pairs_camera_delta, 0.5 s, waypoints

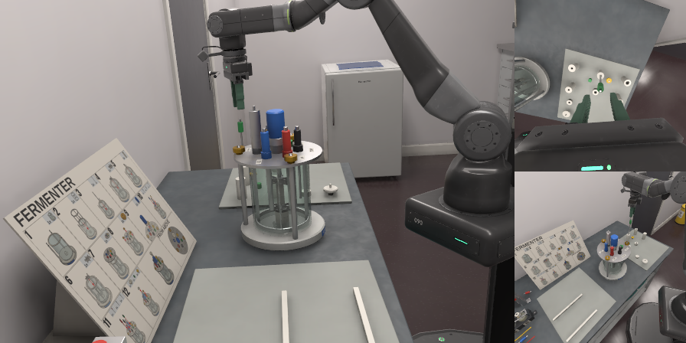R -53 -194 1368, 8 94 32, -28 -29 92, 36. Base. Camera 512, -8 -94 -32

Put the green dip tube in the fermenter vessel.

position x=+4 y=+55 z=+19 rotation rx=+0.1 ry=+0.2 rz=+0.3 | base forward=+0 left=+0 turn_left=+0.0
